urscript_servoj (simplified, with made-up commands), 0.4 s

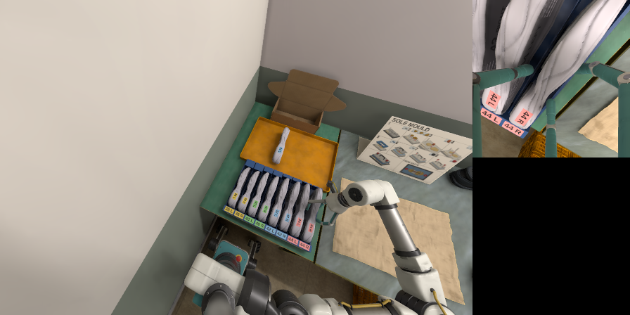R joints 106 69 -85 105 -77 101 -55, 476 -291 81, -15 11 -98, 4 -99 -11, 61, tips 0 -36 199, 32 18 200, -33 18 200. Torso joints 188. Base. Camera 226 16 904, 40 19 -90, 41 -91 -1
servoj([1.8547, 1.2039, -1.4807, 1.8293, -1.3371, 1.7678, -0.9606])
rq_move(167)
set_thumb([0.000, -0.036, 0.199])
set_index([0.032, 0.018, 0.200])
set_middle([-0.033, 0.018, 0.200])
set_torso([0.188])
set_base([0.000, 0.000, 0.0000])

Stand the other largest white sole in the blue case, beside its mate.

servoj([1.9006, 1.1913, -1.4469, 1.8064, -1.3017, 1.8381, -0.9514])
rq_move(171)
set_thumb([0.000, -0.035, 0.199])
set_index([0.031, 0.018, 0.200])
set_middle([-0.031, 0.018, 0.200])
set_base([0.000, 0.000, 0.0001])
